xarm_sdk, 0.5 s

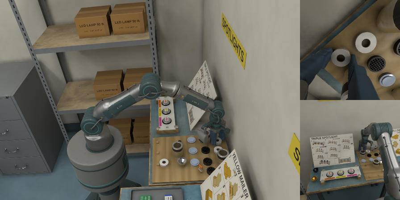R 708 -71 13, -1 0 -100, -85 -52 1, 49. Base. Camera 389 -1159 1183, -2 80 -60, 99 -5 -10
arm.set_servo_cartesian([708.3, -70.7, 12.8, 179.6, 0.5, -58.5])
arm.set_gripper_position(461)
base.move(0.0, 0.0, 0.0)

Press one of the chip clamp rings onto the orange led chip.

arm.set_servo_cartesian([709.0, -71.0, 12.8, 179.5, 0.6, -58.6])
arm.set_gripper_position(365)
base.move(0.0, -0.2, 0.0)
